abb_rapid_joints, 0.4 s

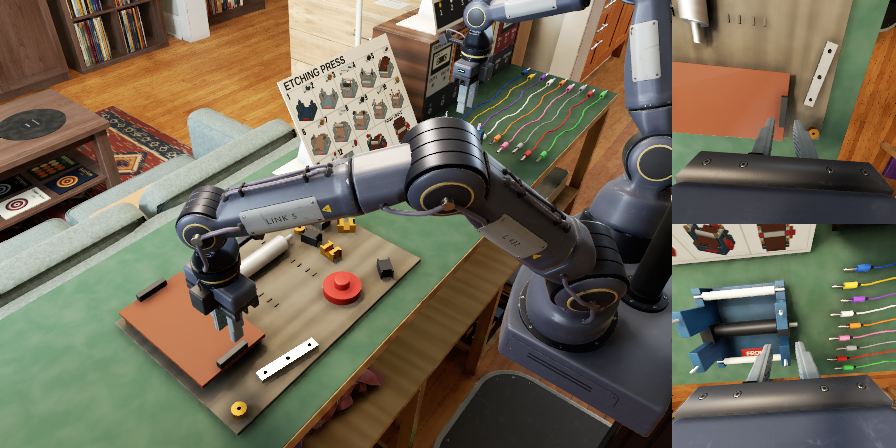R joints -13 27 -13 87 -16 68 6, 498 -241 177, 0 0 -100, 1 -100 0, 32. L joints 39 35 1 62 -17 71 -124, 457 576 112, 0 -1 -100, -100 -1 0, 26. Torso joints 530. Base. Camera -17 886 773, 49 -60 -64, -77 -64 1
T_ROB_R: MoveAbsJ [-12.5,26.5,-13.1,86.8,-15.6,68.1,6.0], vmax, fine, tool0;
T_ROB_R: g_MoveTo 31.7;
T_ROB_L: MoveAbsJ [38.9,35.2,1.0,62.1,-17.1,71.1,-123.8], vmax, fine, tool0;
T_ROB_L: g_MoveTo 25.7;
Set_torso [530.1];
Set_base [0.0,0.0,0.0];

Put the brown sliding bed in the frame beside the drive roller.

T_ROB_L: MoveAbsJ [39.6,36.8,0.9,63.1,-17.2,68.1,-123.8], vmax, fine, tool0;
Set_base [0.0,0.1,0.0];
